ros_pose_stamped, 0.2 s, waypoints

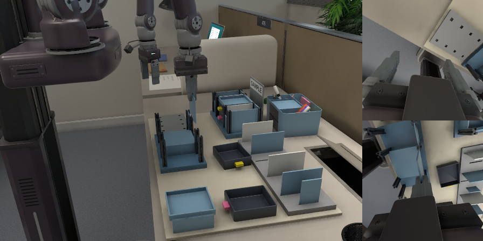R 353 -1 200, 0 0 -100, 100 0 0, 2. L 241 340 176, -1 -1 -100, 34 -94 1, 94. Base. Camera 194 -982 534, 11 92 -39, 99 -14 -5
right_pose: {position: {x: 0.3527, y: -0.0014, z: 0.1997}, orientation: {x: 0.707, y: 0.708, z: 0.000, w: 0.001}}
right_gripper: {position: 0.0019}
left_pose: {position: {x: 0.2414, y: 0.3403, z: 0.1760}, orientation: {x: 0.985, y: 0.174, z: -0.004, w: 0.004}}
left_gripper: {position: 0.0940}
base: {forward: 0.0000, left: 0.0000, turn_left: 0.000}

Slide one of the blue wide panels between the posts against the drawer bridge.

right_pose: {position: {x: 0.3535, y: -0.0007, z: 0.1909}, orientation: {x: 0.706, y: 0.708, z: 0.000, w: 0.002}}
right_gripper: {position: 0.0000}
left_pose: {position: {x: 0.2419, y: 0.3400, z: 0.1759}, orientation: {x: 0.985, y: 0.174, z: -0.004, w: 0.004}}
base: {forward: 0.0000, left: 0.0001, turn_left: 0.000}
